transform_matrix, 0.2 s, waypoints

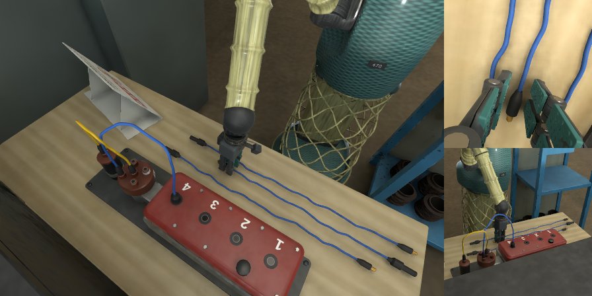R 709 -396 872, 4 -6 -100, 97 -22 5, 29. Camera 1124 -274 1566, -55 -20 -81, -35 94 1
matrix: 0.227 0.973 0.035 0.709 0.972 -0.224 -0.063 -0.396 -0.054 0.048 -0.997 0.872; gripper: 0.029

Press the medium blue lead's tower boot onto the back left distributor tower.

matrix: 0.226 0.973 0.036 0.709 0.973 -0.224 -0.064 -0.396 -0.054 0.049 -0.997 0.870
